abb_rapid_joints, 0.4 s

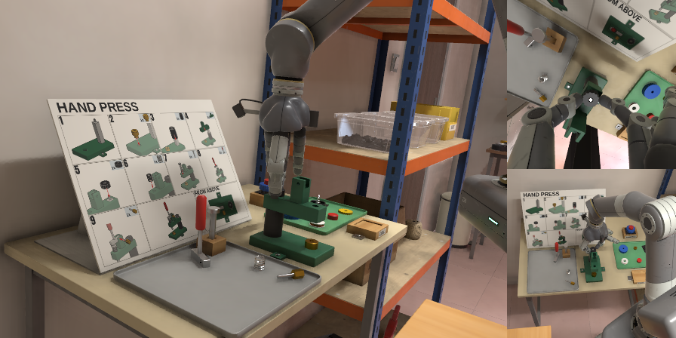R joints 18 17 9 117 -18 54 74, 513 -80 128, 0 0 -100, -9 -100 0, 28, tips 0 -28 176, 30 123 158, 0 23 178, -30 120 161. Torso joints 705. Camera 508 816 343, 6 -98 -21, -99 -8 9
MoveAbsJ [17.7,17.0,8.7,117.3,-17.8,53.6,74.4], vmax, fine, tool0;
g_MoveTo 28.0;
Set_thumb [0.0,-27.9,175.9];
Set_index [30.3,123.1,158.3];
Set_middle [0.0,23.3,177.7];
Set_ring [-30.3,119.9,161.3];
Set_torso [705.3];

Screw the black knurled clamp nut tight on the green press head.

MoveAbsJ [9.8,16.8,-0.1,117.3,-14.1,53.5,116.9], vmax, fine, tool0;
g_MoveTo 11.5;
Set_thumb [0.0,-19.5,173.3];
Set_index [30.3,110.5,167.4];
Set_middle [0.0,12.6,174.3];
Set_ring [-30.3,111.5,167.8];
